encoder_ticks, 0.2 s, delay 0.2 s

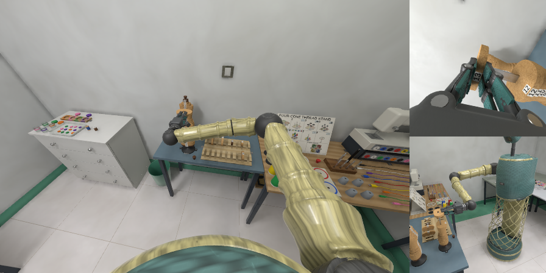R joints 86 21 76 96 -4 96 14, 930 -14 349, 94 -34 0, 0 0 -100, 15. Torso joints 723. Base. Head -10 40. Camera 134 -16 823, 75 -14 -64, -18 -98 0
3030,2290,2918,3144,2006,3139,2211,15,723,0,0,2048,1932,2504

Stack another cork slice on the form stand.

3027,2289,2915,3141,2004,3138,2214,0,723,0,0,2048,1932,2504
